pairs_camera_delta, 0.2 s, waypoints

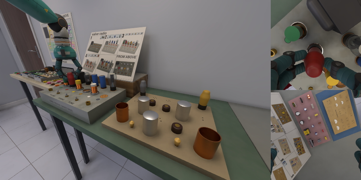R 384 4 -260, -1 92 39, -66 -30 69, 126, tips 0 -75 146, 12 74 147, -12 74 147. L -333 -69 517, 0 92 39, 94 -13 33, 24, tips 0 20 144, 12 -22 146, -12 -21 145. Base. Head 49 23. Camera 235, 0 -92 -39

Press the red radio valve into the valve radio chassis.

R: position x=-1 y=-2 z=+1 rotation rx=+0.0 ry=+0.1 rz=-0.1 | L: position x=-1 y=+3 z=+1 rotation rx=-0.2 ry=+0.1 rz=+0.0 grip=-15 thumb thumb_x=+0 thumb_y=-30 thumb_z=-15 index index_x=+0 index_y=+25 index_z=-10 middle middle_x=+0 middle_y=+24 middle_z=-9
